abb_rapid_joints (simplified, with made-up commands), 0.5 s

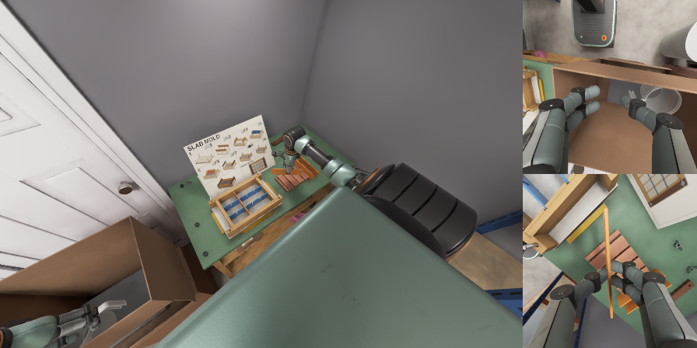R joints 4 40 86 37 -87 39, 452 -494 992, 7 -6 -100, 75 -66 9, 0, tips 0 -9 145, 12 6 146, -12 6 146. L joints -9 57 134 65 -101 -51, 337 310 1141, 0 -13 -99, -2 99 -13, 28, tips 0 23 145, 12 -22 146, -12 -22 146. Torso joints 934. Base. Camera 110 -47 1687, 46 -38 -80, -63 -77 0
T_ROB_R: MoveAbsJ [4.4,40.4,85.9,36.9,-87.0,38.7], v10, fine, tool0;
T_ROB_R: g_MoveTo 0.0;
T_ROB_R: Set_thumb [0.0,-9.2,144.6];
T_ROB_R: Set_index [11.5,6.5,146.2];
T_ROB_R: Set_middle [-11.5,6.3,146.4];
T_ROB_L: MoveAbsJ [-8.6,56.7,133.7,65.3,-100.9,-50.7], v10, fine, tool0;
T_ROB_L: g_MoveTo 27.8;
T_ROB_L: Set_thumb [0.0,23.2,145.1];
T_ROB_L: Set_index [11.5,-21.7,146.2];
T_ROB_L: Set_middle [-11.5,-21.7,146.1];
Set_torso [933.7];
Set_base [0.0,0.0,0.0];

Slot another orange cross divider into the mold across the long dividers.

T_ROB_R: MoveAbsJ [4.1,30.2,94.3,30.2,-92.3,6.2], v200, fine, tool0;
T_ROB_R: g_MoveTo 0.2;
T_ROB_R: Set_thumb [0.0,3.7,138.4];
T_ROB_R: Set_index [11.5,-4.2,141.4];
T_ROB_R: Set_middle [-11.5,-4.2,142.1];
T_ROB_L: MoveAbsJ [-8.6,56.7,133.8,65.3,-100.8,-50.7], v10, fine, tool0;
T_ROB_L: g_MoveTo 27.6;
T_ROB_L: Set_thumb [0.0,23.3,145.1];
T_ROB_L: Set_index [11.5,-21.8,146.1];
T_ROB_L: Set_middle [-11.5,-21.8,146.1];
Set_base [0.1,-0.2,0.0];
